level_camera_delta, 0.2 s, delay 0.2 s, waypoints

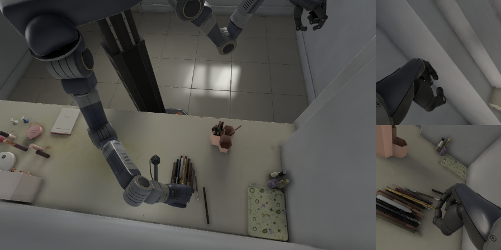R -63 790 112, 2 99 13, 99 0 -12, 0, tips 17 38 106, 19 53 107, 7 44 65, -10 42 58, -22 41 52. L 404 473 598, 35 82 -45, -50 57 65, 10, tips 17 -29 107, 18 -65 108, 7 -44 74, -10 -40 66, -22 -39 59. Camera 841, -5 89 45, 100 5 0

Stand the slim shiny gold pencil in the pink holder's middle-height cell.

R500496500500500500500t501502498i500498498m500500500r501500501l501499501 L500500500500500500501t500500501i500500500m500500500l500500500
